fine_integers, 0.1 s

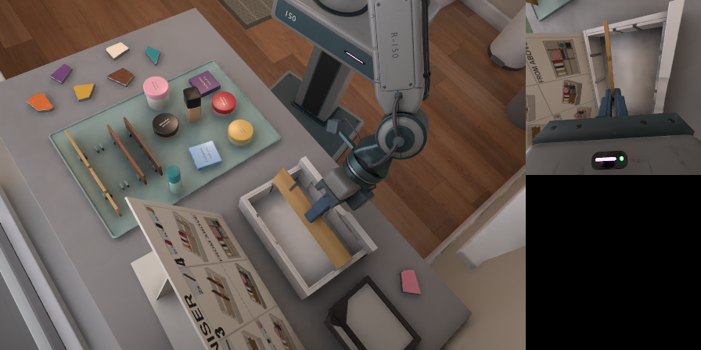R 594 285 94, 47 -14 -87, -83 27 -49, 4. Camera 904 291 721, -44 -18 -88, -60 78 14
59366,28523,9449,-16383,22426,-5752,428

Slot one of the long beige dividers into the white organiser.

58785,28593,9523,-17160,23495,-3915,0
